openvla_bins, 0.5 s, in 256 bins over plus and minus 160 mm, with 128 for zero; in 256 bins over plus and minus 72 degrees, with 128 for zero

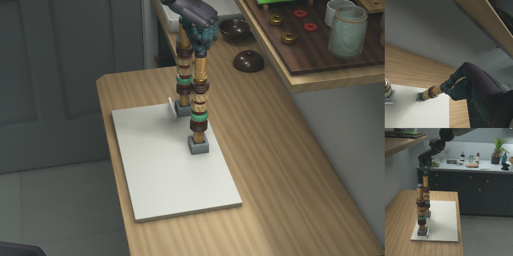R 18 -186 1444, 1 79 62, 99 7 -11, 0, tips 13 38 124, 23 44 123, 6 47 123, -10 41 63, -22 40 56. Base. Camera 1061, 1 -79 -62

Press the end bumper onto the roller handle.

129 104 109 128 128 128 170 127 94 131 129 164 130 129 160 130 128 128 130 128 128 130 128 128 128
